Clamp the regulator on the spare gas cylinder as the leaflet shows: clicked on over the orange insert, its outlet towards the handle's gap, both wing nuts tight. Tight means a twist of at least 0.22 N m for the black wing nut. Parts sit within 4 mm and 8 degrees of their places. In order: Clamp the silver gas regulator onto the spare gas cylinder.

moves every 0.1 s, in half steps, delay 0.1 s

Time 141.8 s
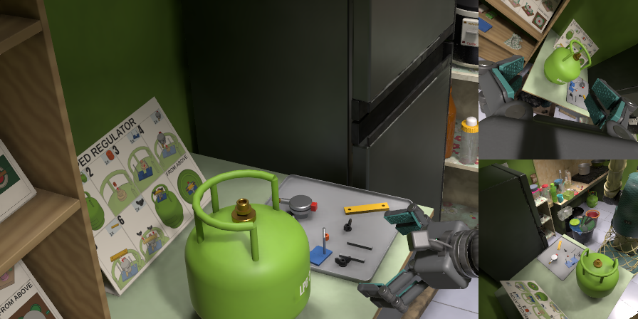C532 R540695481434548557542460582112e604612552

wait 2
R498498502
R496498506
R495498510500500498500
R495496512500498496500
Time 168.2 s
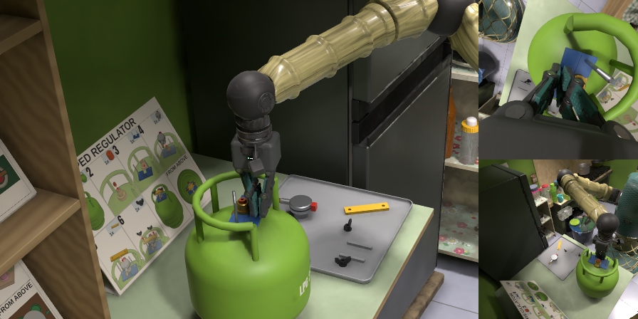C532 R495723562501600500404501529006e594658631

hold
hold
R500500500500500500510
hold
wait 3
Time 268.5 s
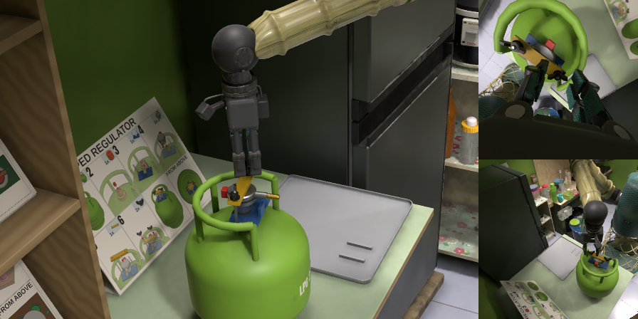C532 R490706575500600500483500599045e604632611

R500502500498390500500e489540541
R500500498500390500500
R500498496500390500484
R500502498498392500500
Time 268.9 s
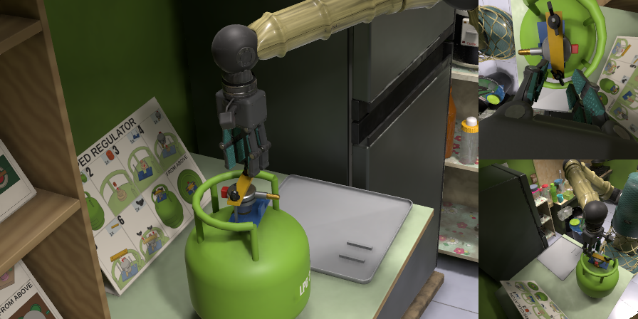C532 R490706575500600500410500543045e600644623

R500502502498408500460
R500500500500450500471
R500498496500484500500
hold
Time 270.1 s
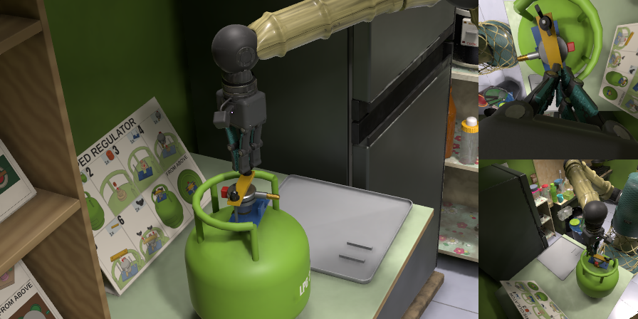C532 R489706575500600499439501580004e602638618

R500500498502610498500
R500500498502614498500
R500500500502616500500
R500500500504616500500e509454425
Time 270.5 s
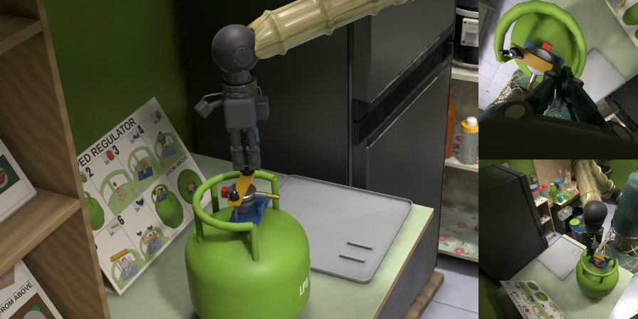C532 R490706575501600499521501598004e604629607

R500498500504616498500
R500498500504616498500
R500498500502614500539e502464416
R500498502502582500500
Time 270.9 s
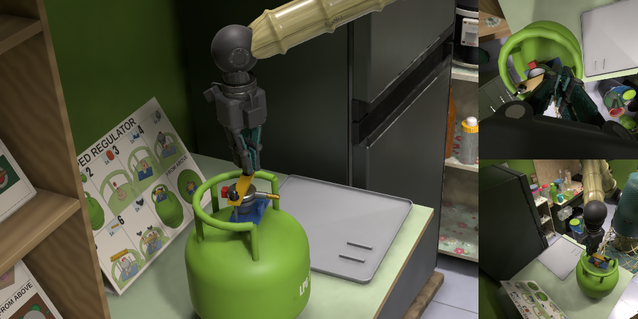C532 R489706575501600499589500545004e606620591

R500498500504534500500
hold
hold
hold
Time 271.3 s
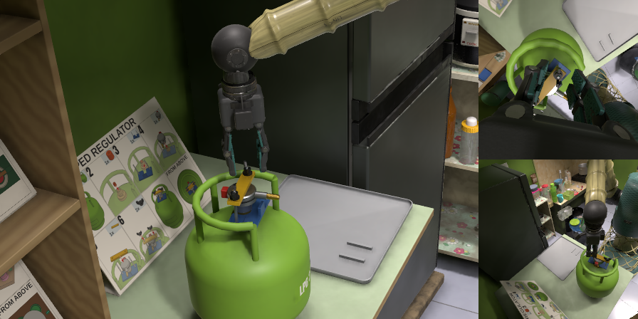C532 R489706575501600500600499509045e606617583

hold
R500500498
hold
R500500500500498500500
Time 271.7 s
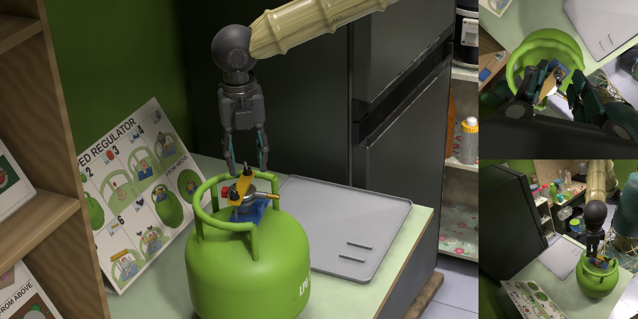C532 R490706575501600500600499510045e606617582

R500500500500464500500
R500500500498416500500
R500500502498390500500e499532578
R500500502498384502500
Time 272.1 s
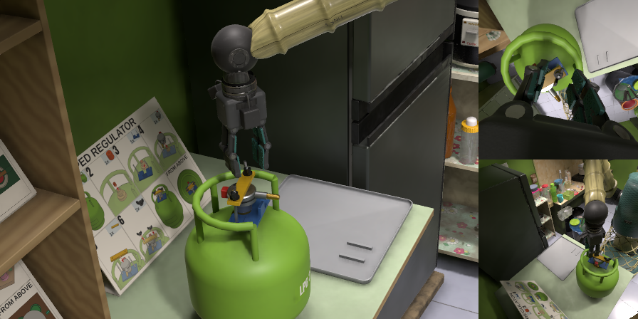C532 R490706575501600500587500550045e606619590

R500500498498384500500
R500500498498384500500e493540565
R500502500498386500500
R500500498500390500500
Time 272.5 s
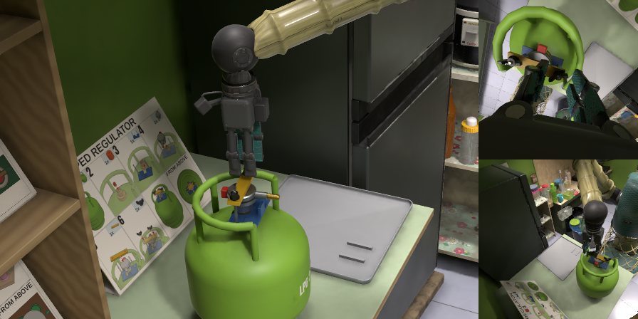C532 R489706575500600500515500599045e605628606

R500500498500390500500
R500500500498390500500e489544547
R500500500498390500500
R500500498498388500500
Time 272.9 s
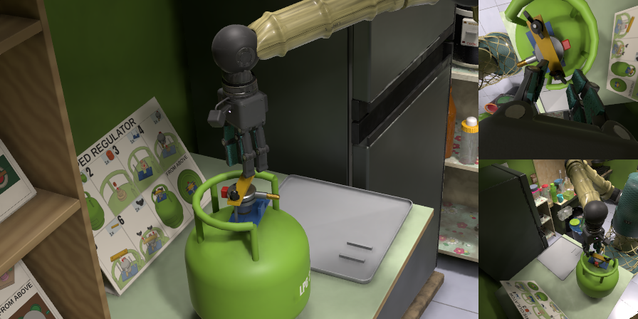C532 R490706575500600500428500569045e602640620

R500502498498390500484
R500502500500392500500e486538529
R500500500500408500460
R500498498500450500471
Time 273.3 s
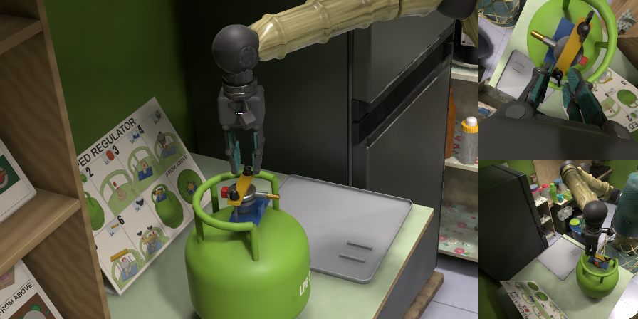C532 R490706575500600500400500504025e600647626

hold
R500500500500498498500
R500500498500514498500
R500500498500554500500
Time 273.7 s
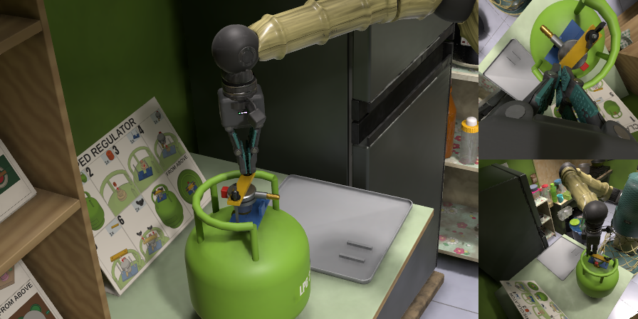C532 R490706575501600500400500491004e599650627

R500500500502592500500
R500500500502606500500
R500500500502610500500e515454463
R500500500502612500500
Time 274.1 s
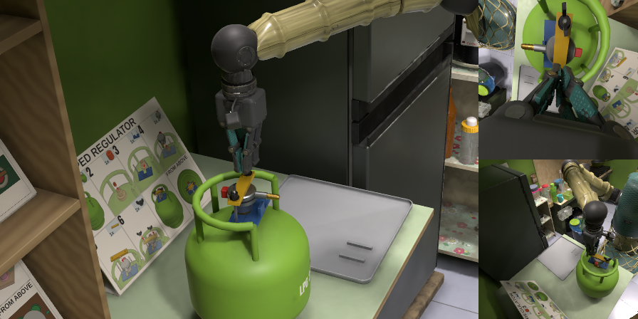C532 R489706575501600499417501556004e600644623

R500500498504610500500
R500500500504610500500e512452449
R500500500502612500500
R502502500502614500500
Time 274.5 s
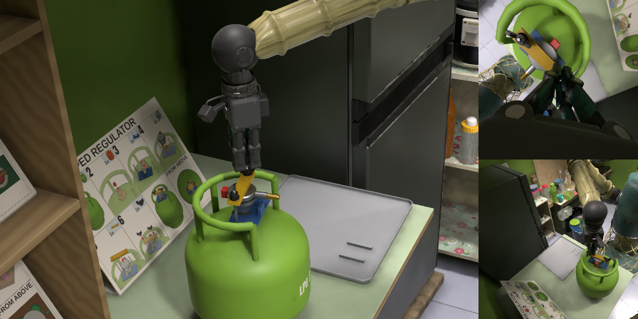C532 R489706575500600499488501599004e603634613

R500502500502616500500e509454433
R500502500502616500500
R500502498504616498500
R500502500504616498500e502462420
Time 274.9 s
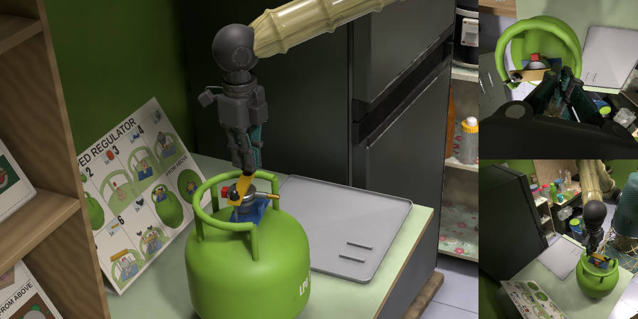C532 R490706575500600499570501572004e605624600

R500500500502614500539
R500500500502580500500
R500500500504534500500
hold
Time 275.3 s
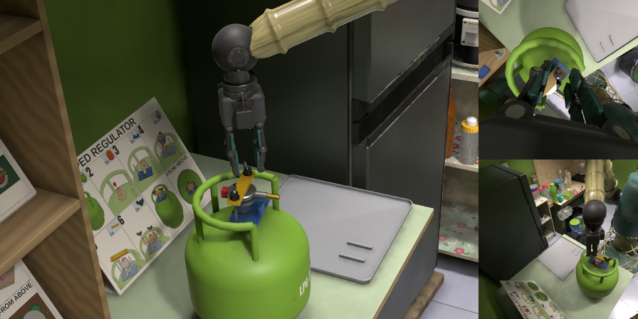C532 R490706575501600499600500510045e606617584

R500498500500498500500
R500498500500462500500e502506522
R500500500500416500500
R500502498498390500500
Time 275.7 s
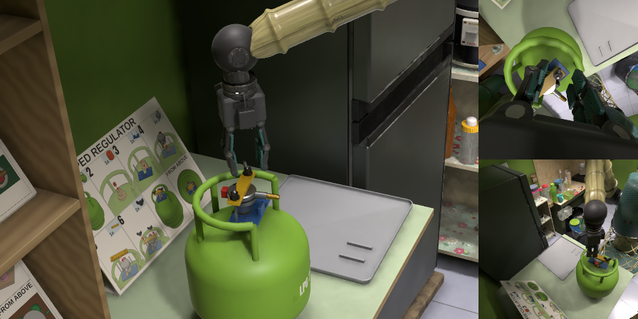C532 R490706575501600500592499540045e606619590

R500502500498384500500e497538576
R500500500498384502500
R500498498498384502500
R500500500498386500500e490542559
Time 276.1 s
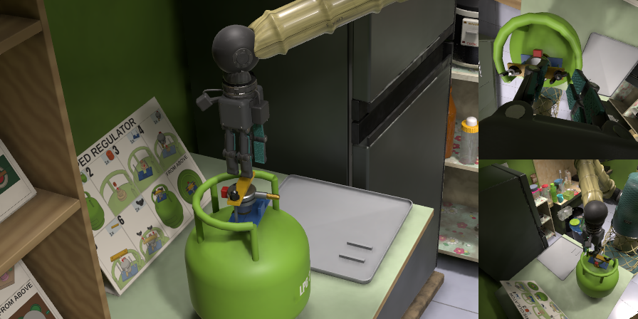C532 R490706575500600500537500593045e605626603

R500502500500388500500
R500500498500388500500
R500500498498390500500
R498502500498390500500e487542541
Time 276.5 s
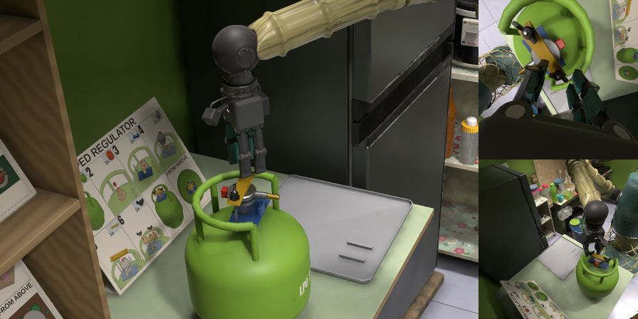C532 R490706575500600500452500588045e603635615

R500502500500390500500
R500498496500392500484
R500500498500392498500
R500502502498408498460
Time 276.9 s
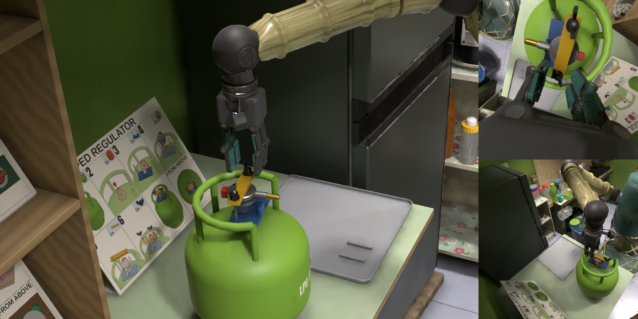C532 R489706575500600500403500523033e600645624

R500502500498450500471
R500498498500486500500
hold
R500498498500514500500
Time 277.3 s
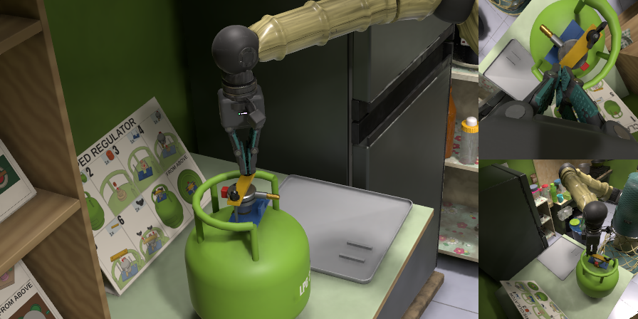C532 R489706575500600500400500490004e598650628

R500498498500554500500
R502498498500590500500e512462471
R500498498502606500500
R500498498502610500500
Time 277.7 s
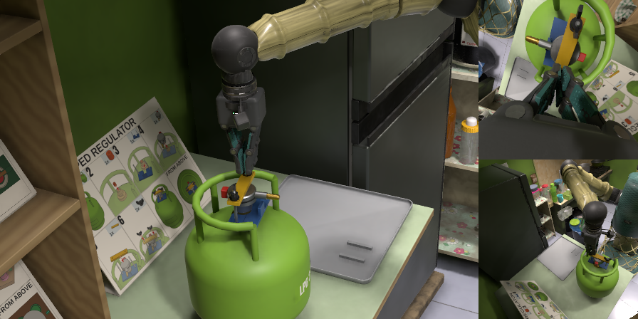C532 R490706575501600499407501537004e600646625

R500498500502612500500
R500498500502612500500
R500498500504610500500e512450449
R500498500504610498500
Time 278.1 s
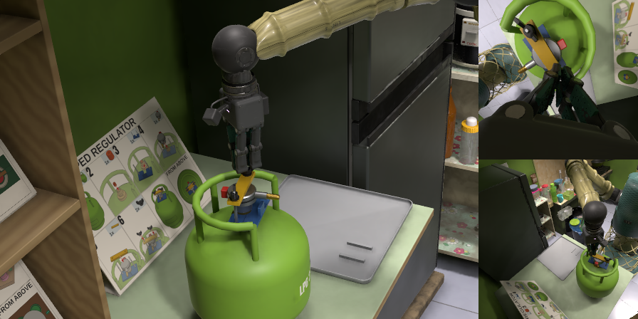C532 R489706575500600498468502595004e603637617

R500498500504612498500
R502498500504616498500e509454433
R502498502504618498500
R502498502504618498500e506456421
